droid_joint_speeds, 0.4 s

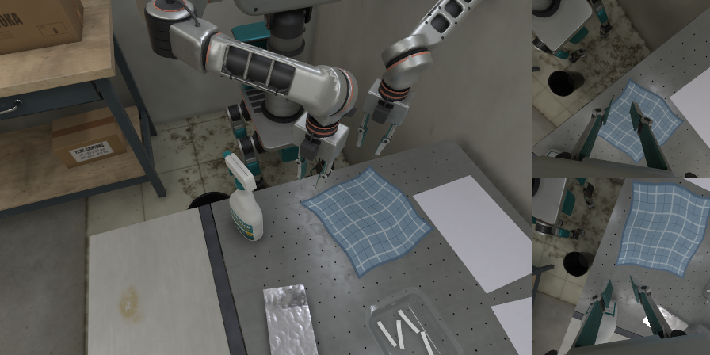R joints 96 21 -97 70 -117 104 -111, 651 -159 921, -1 0 -100, 80 59 -1, 40. L joints 106 9 -115 78 134 -85 37, 586 44 899, -1 0 -100, 77 64 -1, 40. Torso joints 274. Camera 1036 -391 1542, -55 17 -82, 30 95 -1

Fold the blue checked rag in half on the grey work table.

[-0.12, -0.60, -0.02, -1.28, 0.04, 0.03, -0.02, 0.78, -0.29, -0.31, 0.22, -1.09, 0.03, -0.37, -1.27, 0.78, -0.001]
